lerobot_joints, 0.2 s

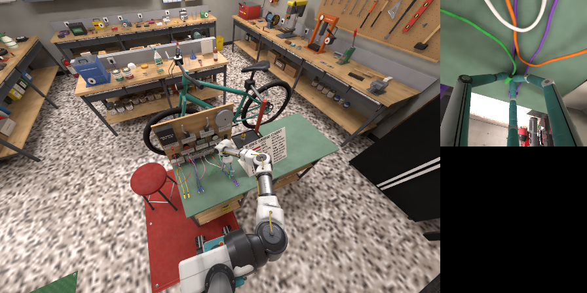R joints 74 31 -104 66 102 -89 130, 503 -266 19, -48 -2 -88, -9 -99 8, 7, tips 0 -21 199, 4 1 199, -4 1 200. Torso joints 486. Base. Camera 14 -29 1165, 57 -17 -81, -30 -95 -1
{"j1.pos": 74.5, "j2.pos": 30.6, "j3.pos": -104.2, "j4.pos": 65.9, "j5.pos": 102.3, "j6.pos": -89.4, "j7.pos": 130.4, "grip.pos": 4, "thumb_x.pos": 0.0, "thumb_y.pos": -20.8, "thumb_z.pos": 198.5, "index_x.pos": 4.2, "index_y.pos": 0.9, "index_z.pos": 199.5, "middle_x.pos": -4.2, "middle_y.pos": 0.6, "middle_z.pos": 199.9, "t1.pos": 486.3, "forward.pos": 0.0, "left.pos": 0.0, "turn_left.pos": 0.0}

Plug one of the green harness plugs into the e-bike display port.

{"j1.pos": 77.2, "j2.pos": 35.0, "j3.pos": -103.4, "j4.pos": 76.0, "j5.pos": 101.3, "j6.pos": -89.0, "j7.pos": 129.4, "grip.pos": 9, "thumb_x.pos": 0.0, "thumb_y.pos": -8.5, "thumb_z.pos": 194.8, "index_x.pos": -14.7, "index_y.pos": -8.8, "index_z.pos": 190.7, "middle_x.pos": 15.4, "middle_y.pos": -9.2, "middle_z.pos": 190.2, "t1.pos": 486.3, "forward.pos": 0.1, "left.pos": 0.0, "turn_left.pos": 0.0}
